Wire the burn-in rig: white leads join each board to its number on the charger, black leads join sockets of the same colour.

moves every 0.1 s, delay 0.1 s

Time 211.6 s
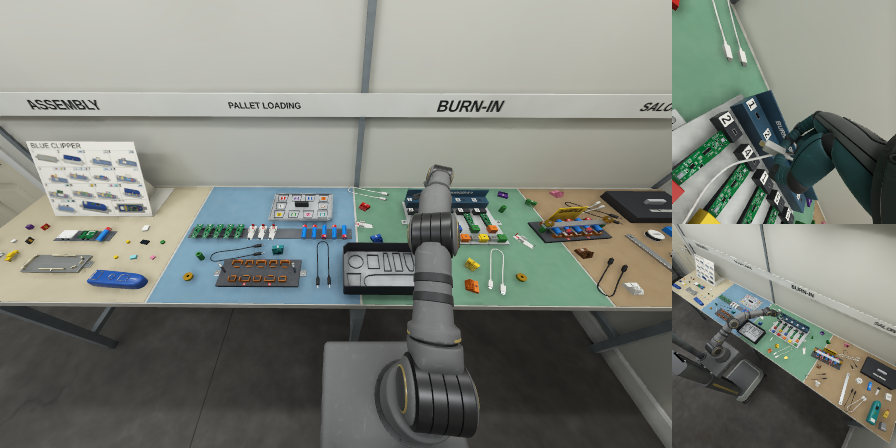C547 R594648422539592500501500600000t515529591i516546592m506538553e549586324 E500548

R498532512
R499522506
R500515502
R500508500
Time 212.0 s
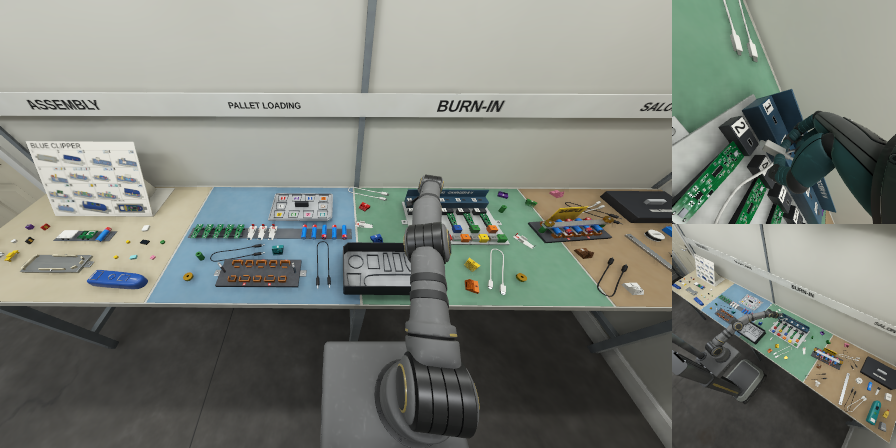C547 R593659426539592500501500600000t515529591i516546592m506538553e551598328 E500548

R500504500
hold
hold
hold
hold
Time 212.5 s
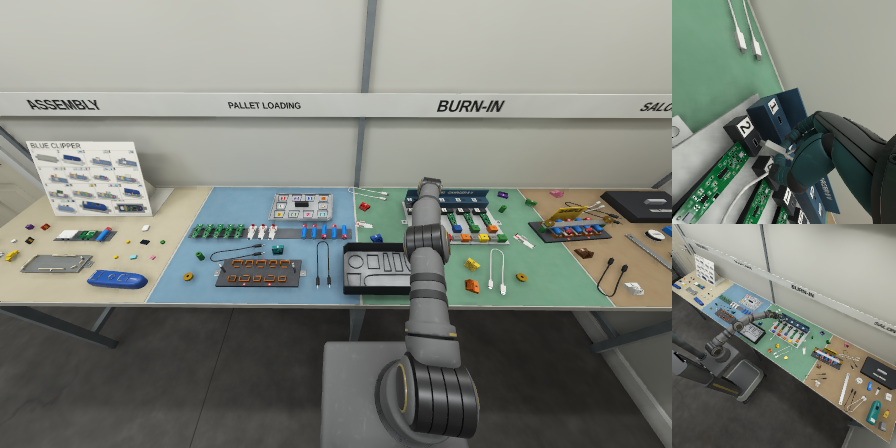C547 R593661426539592500501500600000t515529591i516546592m506538553e551599328 E500548

hold
R501499499
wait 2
Rt502515492
hold
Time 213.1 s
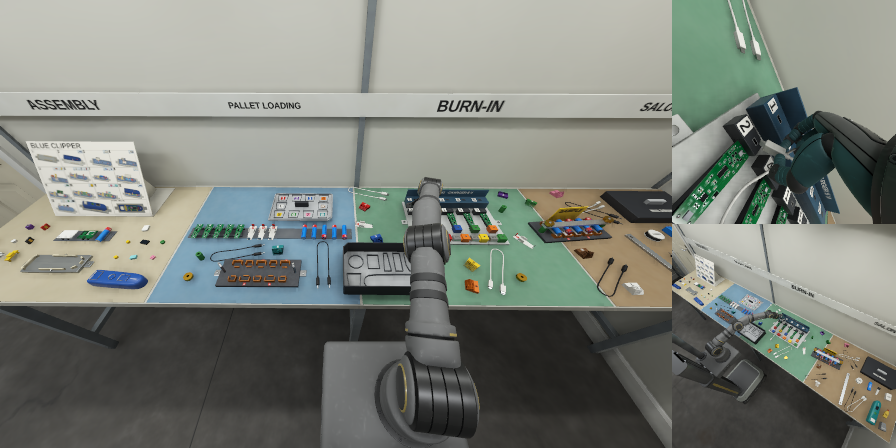C547 R594661426539592500501500600000t515529591i516546592m506538553e551599328 E500548

hold
R499499499500500494500
R497498499501500487500
R495498499502500483500
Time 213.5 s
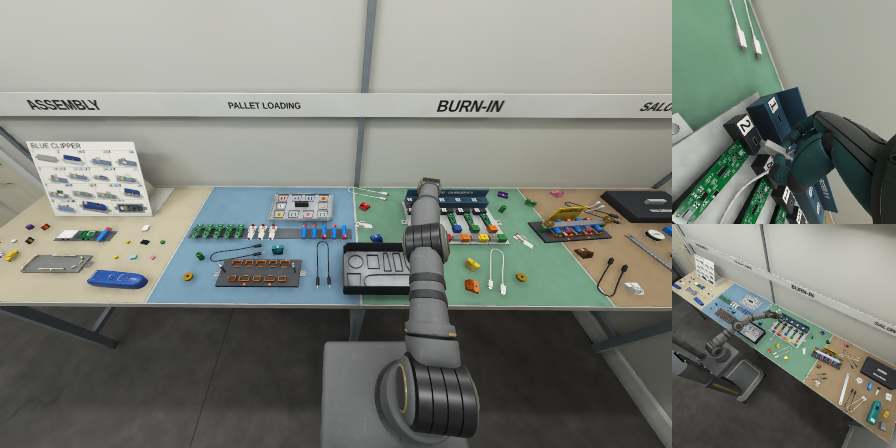C547 R593661426542591500501500600000t515529591i516546592m506538553e550598328 E500548

R495498499502501482500
R495498499502501482500
R495498499502501481500
R495498499502500481500
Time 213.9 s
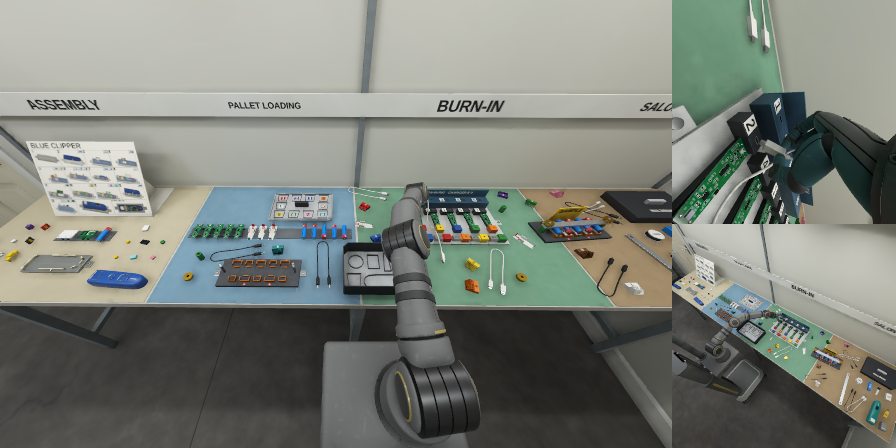C547 R592660425561579502501497600000t515529591i516546592m506538553e539598329 E500548

R495498499502500481500
R495499499502500482500
R495499500502501482500
R495500499502501482500
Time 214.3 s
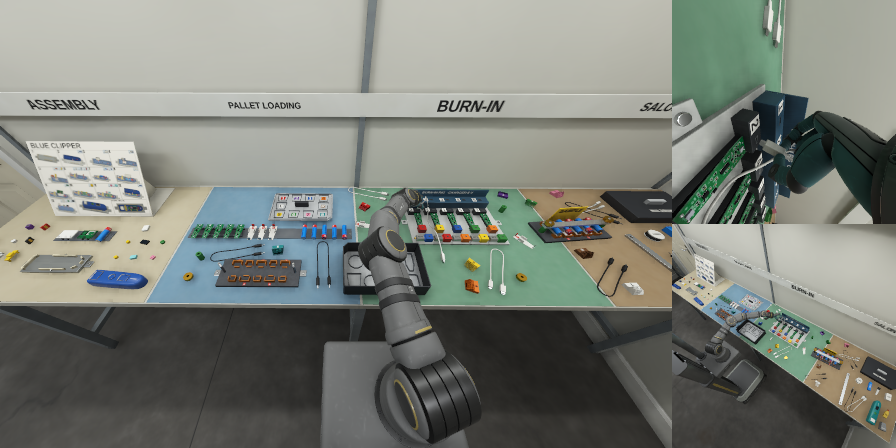C547 R591659425577563503500494600000t515529591i516546592m506538553e527605329 E500548

R495500499502501482500
R496500500501500487500
R498501500
hold
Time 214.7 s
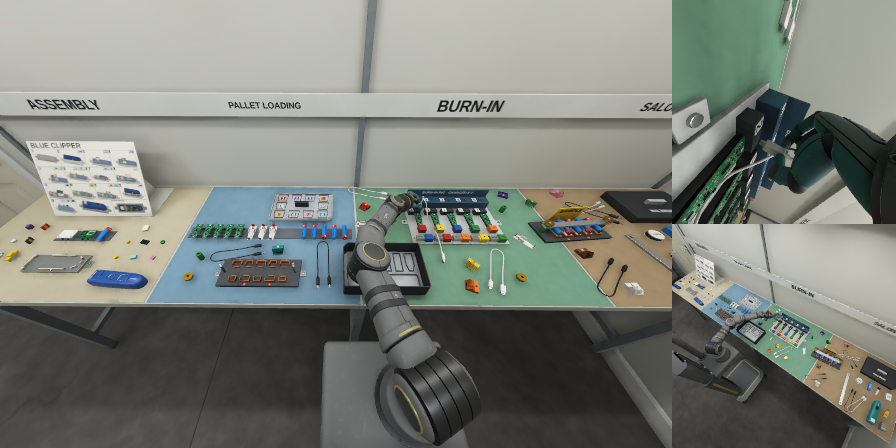C547 R590658425588548504500493600000t515529591i516546592m506538553e520616327 E500548

hold
hold
R500500500499499500500
R499501500498499499500
R499502500
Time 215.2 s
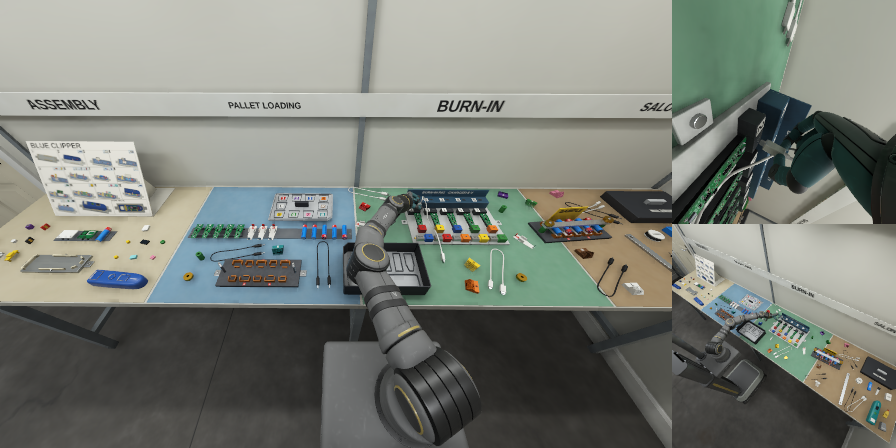C547 R590659425588547504499493600000t515529591i516546592m506538553e520617327 E500548

R500503500
R500503500
R500503500
R500504500
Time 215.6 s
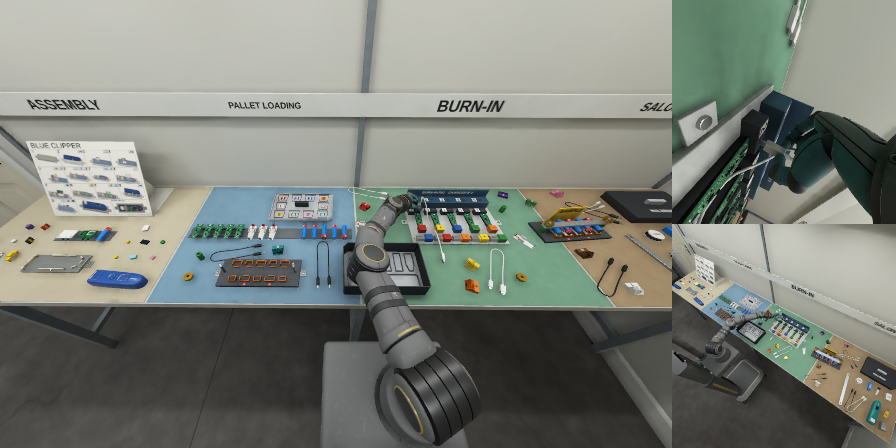C547 R589659425589546504499495600000t515529591i516546592m506538553e520617327 E500548

R501505500
R501505500
R501505500
Rt505515492
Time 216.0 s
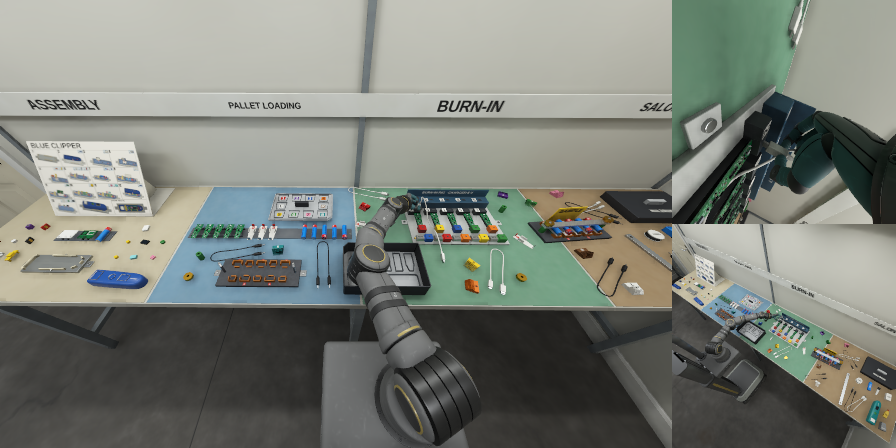C547 R589661425589546504499494600000t513529591i516546592m506538553e521618327 E500548

hold
hold
R500504500t506522486i505480482
R500505500t507527480i506476476
R499507500t508528479i507476475
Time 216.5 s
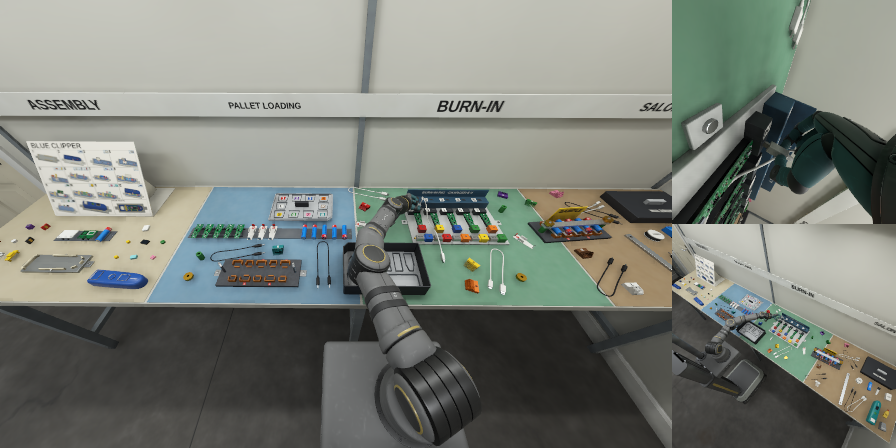C547 R589661426589546504499494600000t513529591i516546592m506538553e521618327 E500548

R499508500t508529478i507475474
R499509500
R499510500t507528477i507474476
R499510500
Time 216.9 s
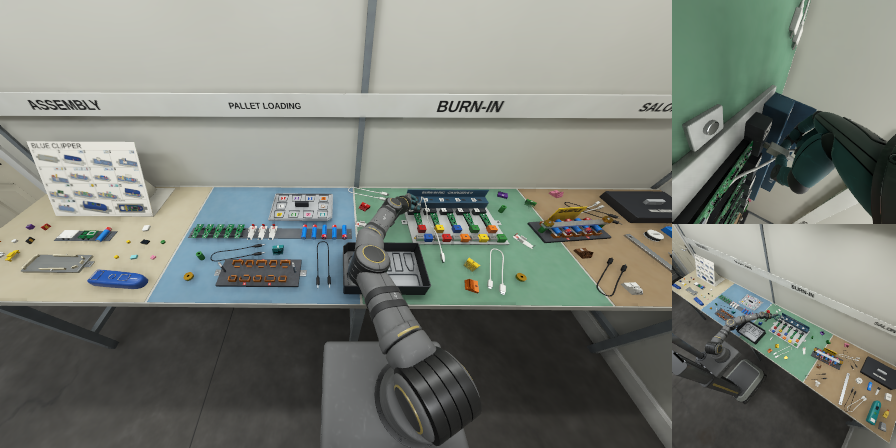C547 R589661426589546504499494600000t512530591i516547592m506538553e521619328 E500548

R499508500
R500507500i507474473
R500506500
R500506500
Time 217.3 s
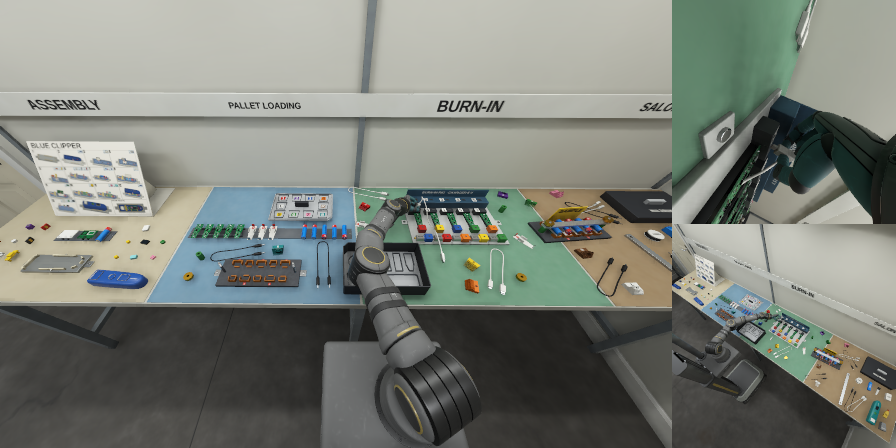C547 R589663426589546504499494600000t511532590i516546592m506538553e521620327 E500548

Rt509526479i507475476
R500506500
hold
hold
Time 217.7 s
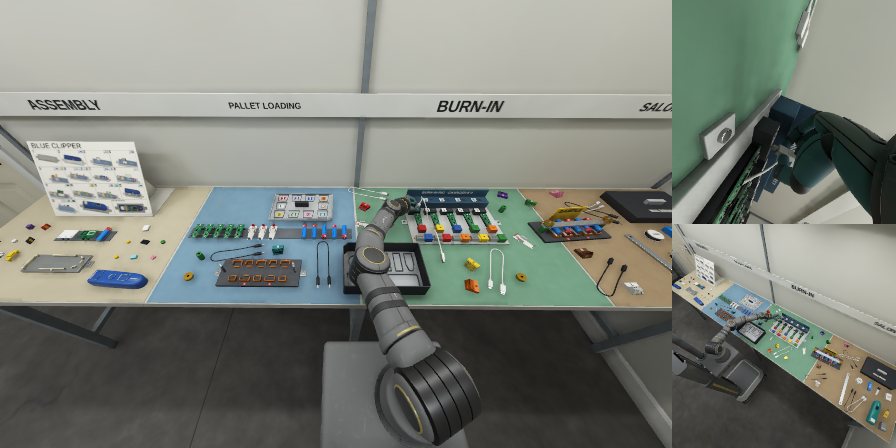C547 R589663426589546504499494600000t510532590i516546592m506538553e521620327 E500548

R500504500t509523482i506477479
R500502500t508520486i505479483
R501500500t508518488i505481485
R501498499t507517489i504482486
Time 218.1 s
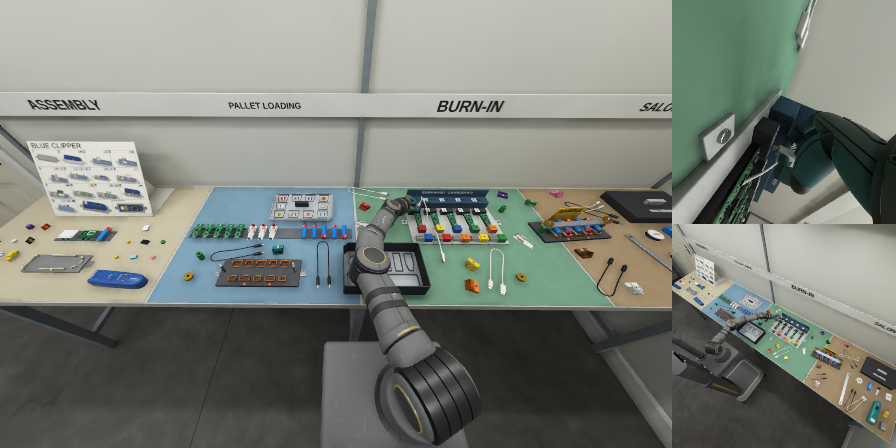C547 R589663426589546504499494600000t510532590i516546592m506538553e521620327 E500548

R501496499t507517489i504483487
R501494499t507516490i504484488
R500492500i504484489
R500492500t505516491i503485489
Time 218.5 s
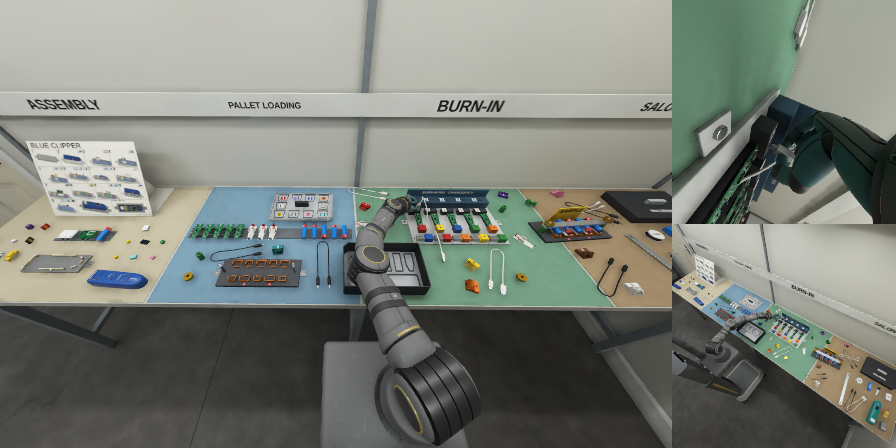C547 R589662425589546504499495600000t512531590i516545592m506538553e521619327 E500548

R500493500t504515491
R501494500
R501496500i503485490
Rt504515492
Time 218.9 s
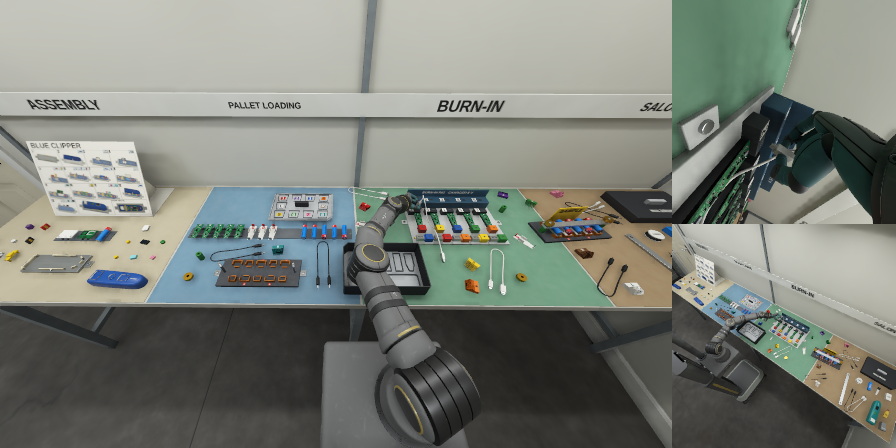C547 R589660425589546504499495600000t513530590i516545591m506538553e520617327 E500548

Ri503486490
hold
hold
R500490499
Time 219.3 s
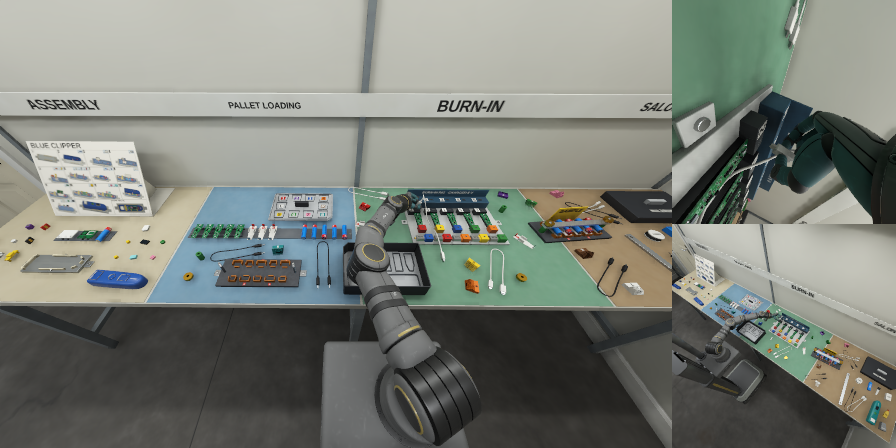C547 R589659425589546504499495600000t513530590i516545591m506538553e520617327 E500548

R499480499500499500500
R497475497500493503500
R495479494500487507500
R491485491501482509500
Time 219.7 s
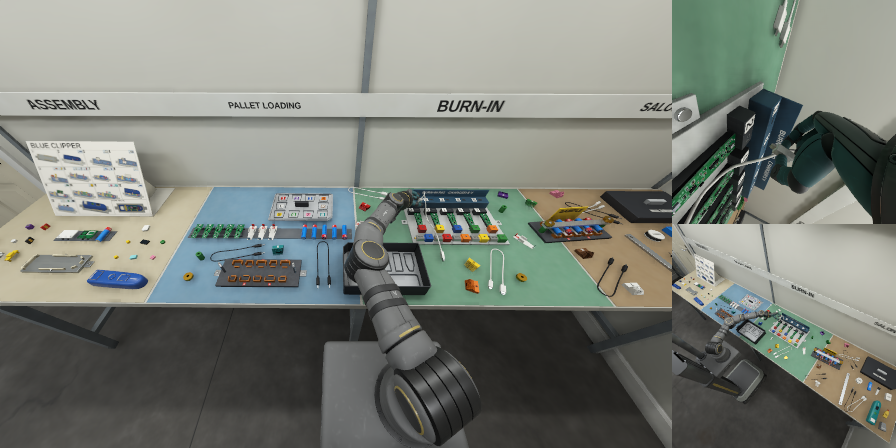C547 R588654425588547506497495600000t513530590i516545591m506538553e518612327 E500548

R488489490501480510500
R487491490501480510500
R487492490501480510500
R486492490501480510500e544445486
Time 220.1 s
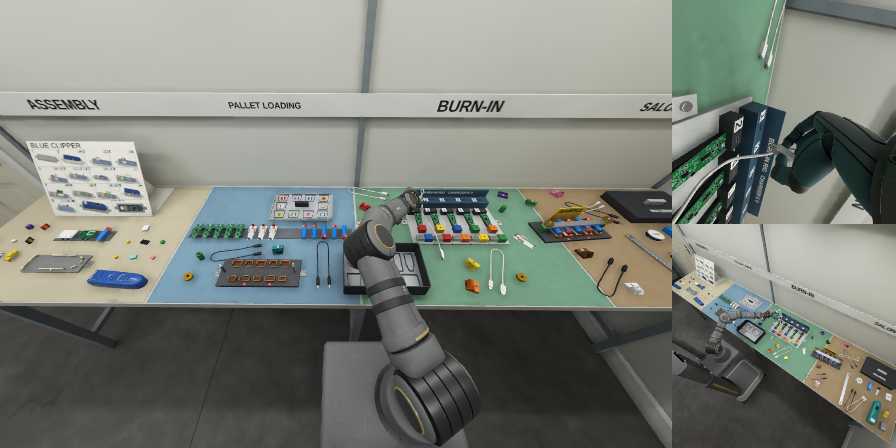C547 R585650422579556525475492596000t513530590i516545591m506538553e520592324 E500548

R485492490501479510500e550452485
R485492491501479511500e551462484
R486494491501479511500e547474485
R487498490501480511500
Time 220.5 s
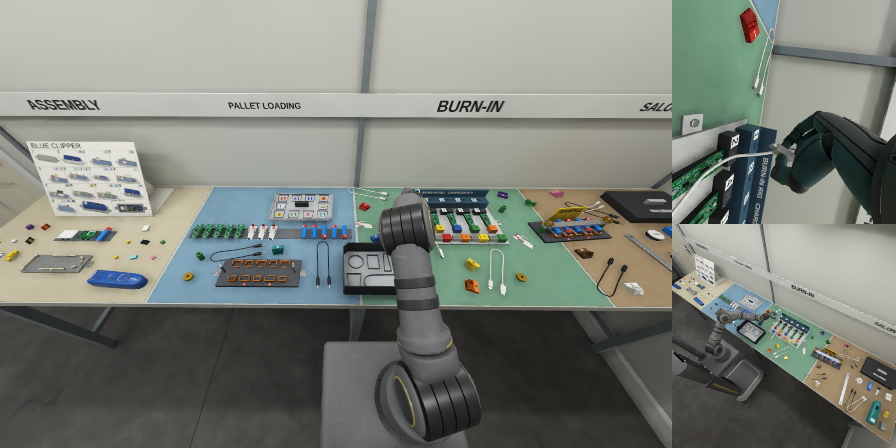C547 R578648420563564544453486587000t513530590i516545591m506538553e534575319 E500548

R488501490501480510500
R489505490500480510500
R490509491500480510500
R491511492500480511500
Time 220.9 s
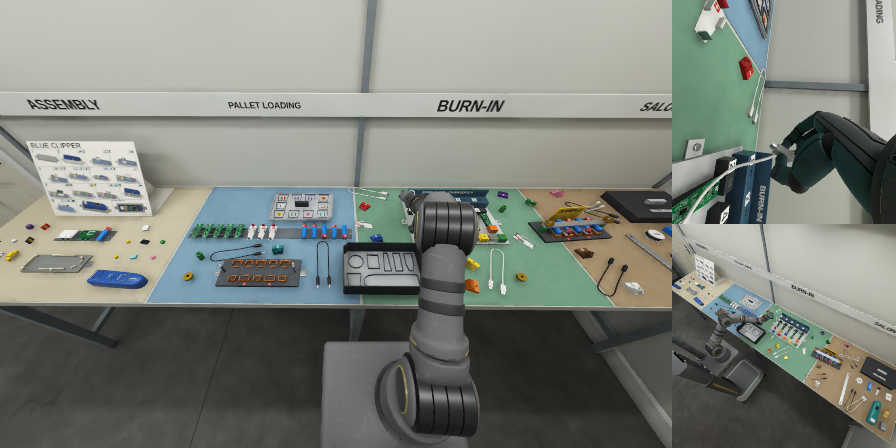C547 R572647417542569559434478572000t513530590i516545591m506538553e547570315 E500548

R492513492500480511500
R492514492500480510500
R492513493501480510500
R492513493501480510500
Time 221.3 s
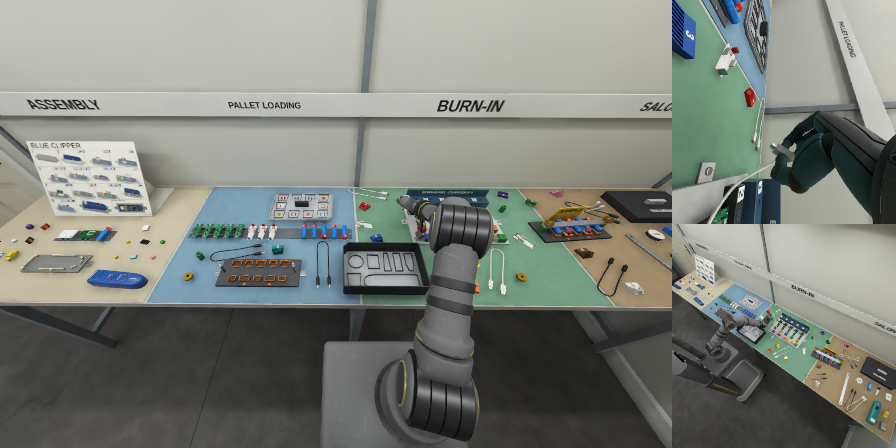C547 R568651414517573566422469554000t513530590i516545591m506538553e554574317 E500548

R492513494501480510500
R492514494501479510500
R492514494501480510500
R493516494501480510500
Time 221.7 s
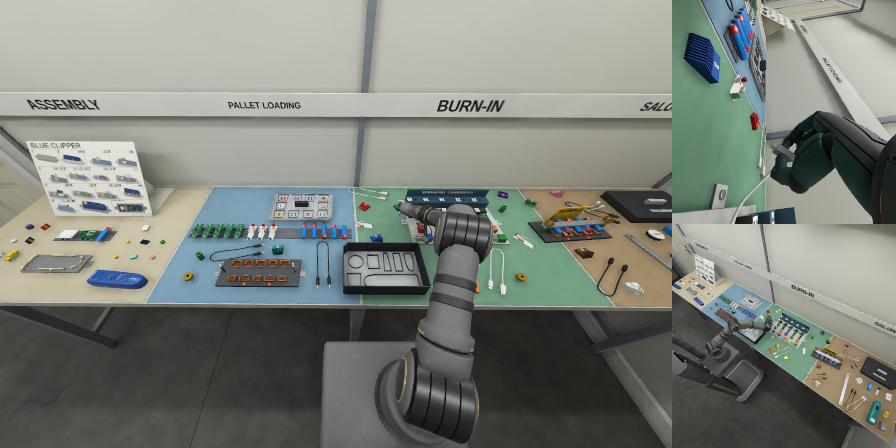C547 R564656412491572568415459533000t513530590i516545591m506538553e560583320 E500548

R493518495501482509500
R494522497501488506500
R496524498
R498521499500499501500
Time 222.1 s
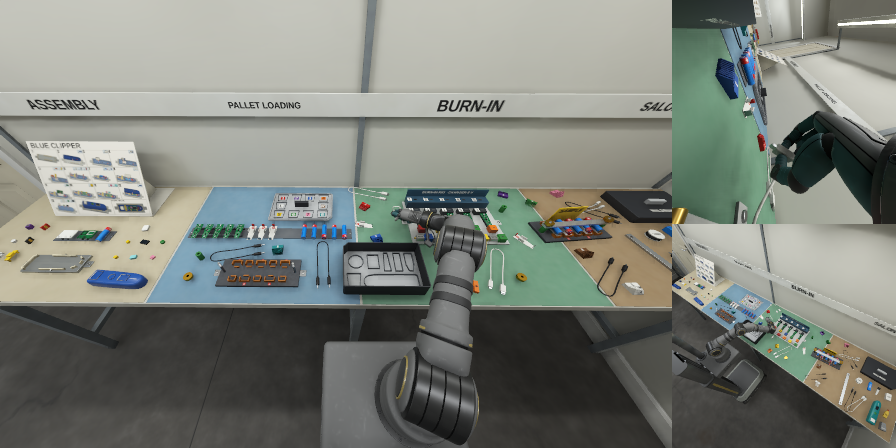C547 R560662410469570565415449514000t513530590i516545591m506538553e565597324 E500548

R500516499
hold
R500503500
hold
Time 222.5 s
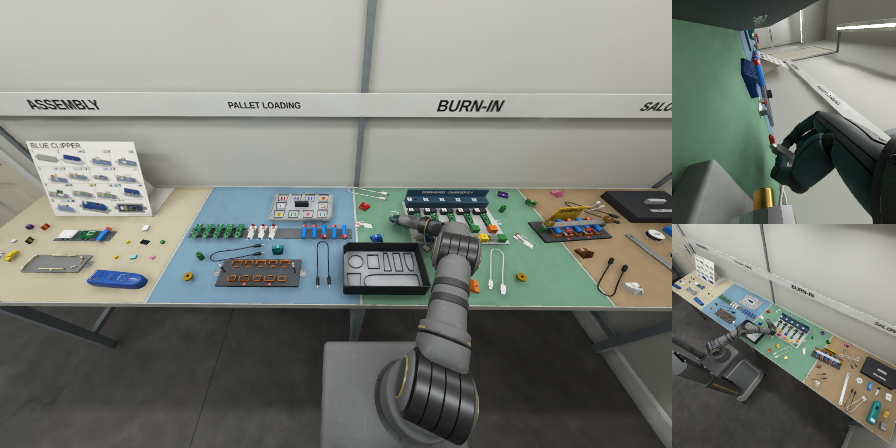C547 R560669410468569564415448513000t513530590i516545591m506538553e566602324 E500548

hold
R500500500
hold
hold
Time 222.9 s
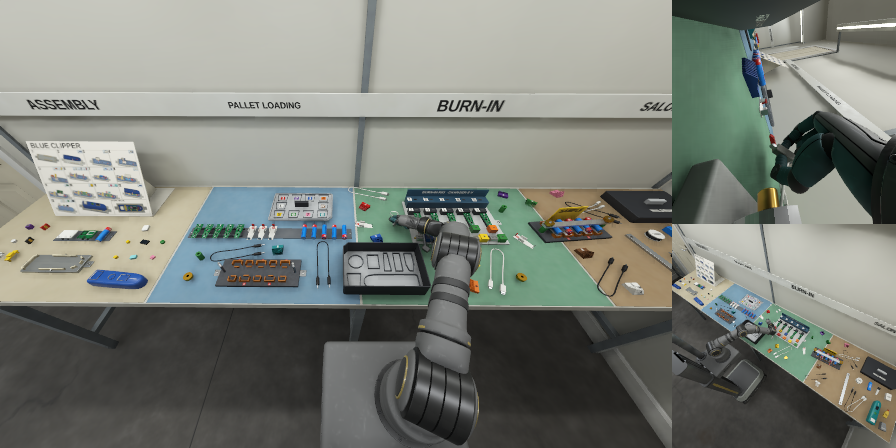C547 R560669410468569564415448513000t513530590i516545591m506538553e566602324 E500548

hold
hold
hold
hold
